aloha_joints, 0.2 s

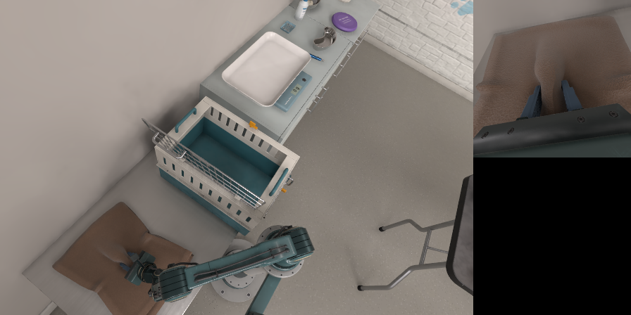R joints -52 80 95 39 -30 53, 457 333 41, 77 11 -63, 14 -99 0, 37. Camera 193 289 1219, 13 -47 -87, -81 -56 17
[-0.909, 1.398, 1.656, 0.675, -0.525, 0.930, 0.33]

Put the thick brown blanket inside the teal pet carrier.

[-0.907, 1.360, 1.690, 0.661, -0.512, 0.920, 0.25]
